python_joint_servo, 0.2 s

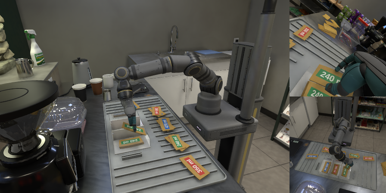R joints 145 -49 136 61 70 85 -86, 539 220 107, -13 3 -99, 15 99 1, 22, tips 13 15 104, 13 62 105, 5 37 54. Torso joints 496. Base. Camera 632 835 509, -20 -89 -40, -97 24 -3
arm.servo_j([2.525, -0.856, 2.372, 1.062, 1.227, 1.490, -1.504])
arm.gripper.move(0.022)
arm.move_thumb(0.013, 0.015, 0.104)
arm.move_index(0.013, 0.062, 0.105)
arm.move_middle(0.005, 0.037, 0.054)
torso.move(0.496)
base.move(0.000, 0.000, 0.000)

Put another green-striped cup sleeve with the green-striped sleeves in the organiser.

arm.servo_j([2.661, -1.020, 2.356, 0.766, 1.285, 1.659, -1.544])
arm.gripper.move(0.007)
arm.move_thumb(0.013, 0.024, 0.103)
arm.move_index(0.014, 0.053, 0.104)
torso.move(0.497)
